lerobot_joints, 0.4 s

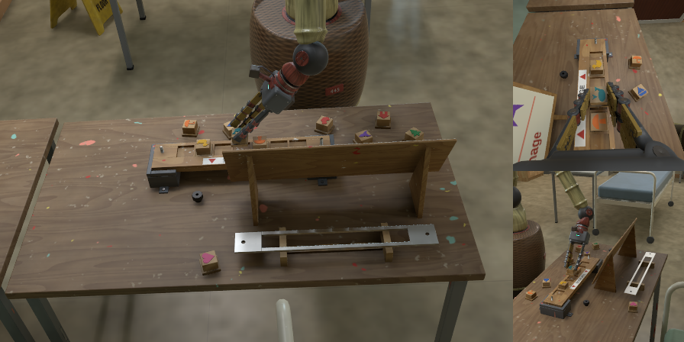R joints 24 4 55 89 -60 49 -45, 408 -367 127, -24 -61 -76, -93 36 1, 35. Torso joints 257. Base. Camera 1591 -682 1160, -69 20 -70, 35 94 -7
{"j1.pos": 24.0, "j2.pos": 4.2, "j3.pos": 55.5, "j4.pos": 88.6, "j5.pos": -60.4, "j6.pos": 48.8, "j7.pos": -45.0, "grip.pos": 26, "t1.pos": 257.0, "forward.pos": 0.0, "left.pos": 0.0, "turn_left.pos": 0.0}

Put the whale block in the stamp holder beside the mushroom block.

{"j1.pos": 24.0, "j2.pos": 4.9, "j3.pos": 56.6, "j4.pos": 88.1, "j5.pos": -61.9, "j6.pos": 48.0, "j7.pos": -43.1, "grip.pos": 18, "t1.pos": 257.1, "forward.pos": 0.1, "left.pos": -0.2, "turn_left.pos": 0.0}
